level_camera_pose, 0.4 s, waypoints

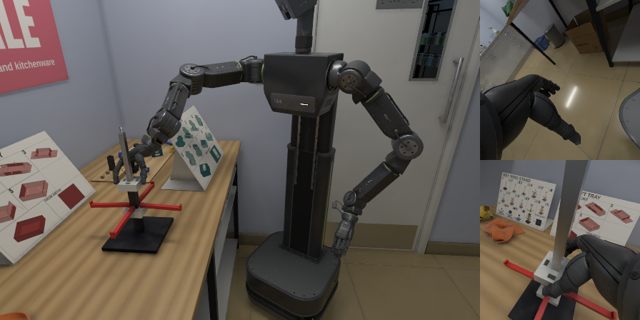R -333 389 762, -3 86 -52, -100 0 5, 67, tips 13 -1 104, 20 79 105, 5 79 105, -8 34 55, -17 33 50. L 391 799 944, 0 100 0, 59 0 80, 81, tips 13 10 103, 18 -89 104, 3 -90 105, -11 -90 102, -24 -88 86. Base. Camera 1386, -1 39 92, 100 2 0
R417597441497586448400500505067t500500500i500500500m500500500r500500500l500500500 L598700486500600500559500580081t500500500i500500500m500500500r500500500l500500500 B500500500

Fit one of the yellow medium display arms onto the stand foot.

R417589446497586448400500505067t500502500i500499500m500498500
